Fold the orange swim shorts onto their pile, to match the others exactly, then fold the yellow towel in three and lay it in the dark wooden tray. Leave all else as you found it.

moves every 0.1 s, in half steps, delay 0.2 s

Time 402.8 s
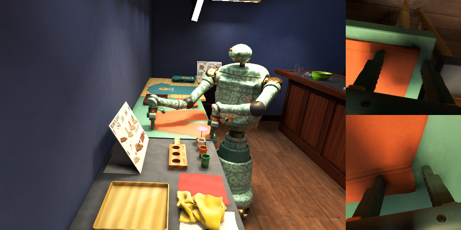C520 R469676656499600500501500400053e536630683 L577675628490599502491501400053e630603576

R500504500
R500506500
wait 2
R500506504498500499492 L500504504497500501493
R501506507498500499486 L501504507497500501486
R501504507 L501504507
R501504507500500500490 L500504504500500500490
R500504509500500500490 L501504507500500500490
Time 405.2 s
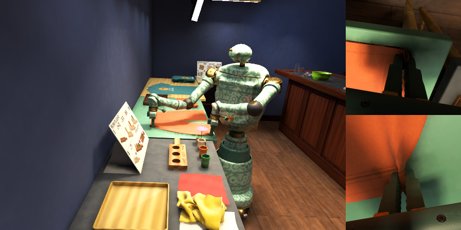C520 R470675662499600499501499400008e536633688 L577675634489599501491500400005e627603578

hold
R499496506 L501484507500498496500
R501486507 L501466512
R501478507 L499456511500498496500
R502474505 L499454511500498496500
R502476505 L499454511500498496500
R501476507 L499456511501498494500
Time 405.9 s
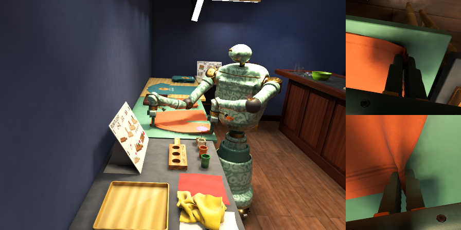C520 R470672663499600499501499400008e535633689 L577667636492600501492500400005e624598578

R501476507 L499456511501498494500e486470507
R502476505 L499456511498498495500e486470507
R501478507498500499500 L500458515498498495500
R501480512496500500500 L499458522500496496500
R501482512494500499500 L498458523500496496500
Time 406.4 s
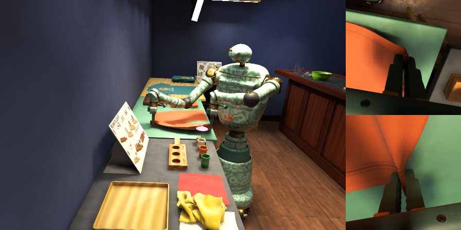C520 R470666664499600500501500400008e533632691 L577655638496600500494500400005e620589580

R501482512494500499500 L497458525501496494500
R501482512494500499500 L498460523501496494500
R503482512494500499500 L498460523500498496500
R503482512494500499500 L500460524500498496500
R502482510494500499500 L499458526500496496500
